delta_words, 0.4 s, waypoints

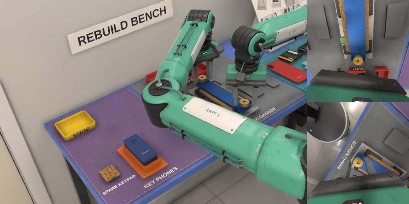R 212 662 882, 0 100 0, -98 0 21, 42. L 101 662 1044, 1 100 0, -94 1 -35, 42. Base. Camera 719, -6 58 81, 99 11 0

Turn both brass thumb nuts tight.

R right 0 ccw 52 L right 0 tipnear 1 ccw 52 B500500500
